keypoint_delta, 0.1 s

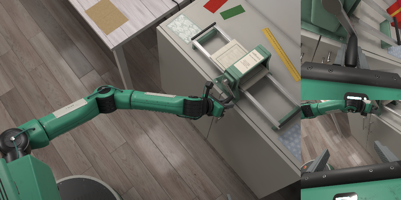R 114 1079 108, -12 54 83, 99 -1 16, 110. L 243 1296 533, 77 56 29, 56 -39 -73, 24. Camera 2151, -6 92 40, 100 7 0

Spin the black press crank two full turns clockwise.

R500500500501500499501500499 L480528526498502503504499495
